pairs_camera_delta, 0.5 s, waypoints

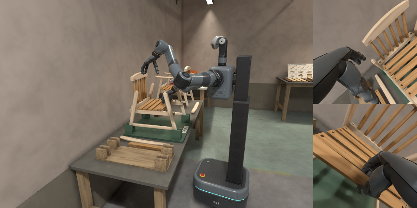R 92 -7 1701, -7 95 30, -94 -16 29, 31, tips 17 21 124, 25 68 125, 6 69 124, -15 69 121. L -42 -244 1437, 4 96 27, 88 10 -46, 96, tips 17 12 122, 29 -105 124, 6 -106 125, -18 -105 121. Base. Camera 703, -4 -96 -27

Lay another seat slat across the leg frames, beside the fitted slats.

R: position x=+0 y=-16 z=-2 rotation rx=+0.0 ry=-0.2 rz=-0.1 grip=+8 thumb thumb_x=+0 thumb_y=-5 thumb_z=+0 index index_x=+1 index_y=+6 index_z=+0 middle middle_x=+0 middle_y=+5 middle_z=+0 ring ring_x=-1 ring_y=+6 ring_z=+0 | L: position x=+2 y=+78 z=+7 rotation rx=+0.6 ry=+14.8 rz=+4.2 grip=-39 thumb thumb_x=+0 thumb_y=-23 thumb_z=+1 index index_x=-2 index_y=+24 index_z=+1 middle middle_x=+0 middle_y=+23 middle_z=+0 ring ring_x=+2 ring_y=+24 ring_z=+0 | base forward=+0 left=+0 turn_left=+0.0
